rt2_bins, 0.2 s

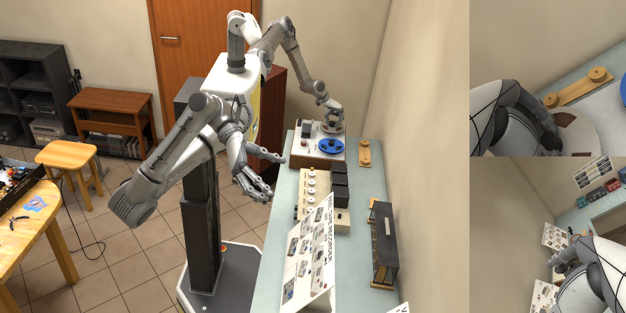R 258 -531 670, 91 -9 -39, -16 -97 -16, 104, tips 9 -10 133, 25 112 135, 7 113 135, -11 113 131. L 450 573 144, 0 0 -100, -99 -14 0, 19, tips 15 -30 134, 25 -65 135, 6 -67 135, -11 -44 64. Base. Camera 321 -1283 1305, -17 78 -61, 98 21 -1

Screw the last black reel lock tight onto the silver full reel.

0 128 128 128 128 128 128 0 128 128 128 128 128 128 128 128 128 128 128 128 128 128 128 129 129 107 243 128 128 128 128 128 128 128 128 128 128 127 126 128 128 128
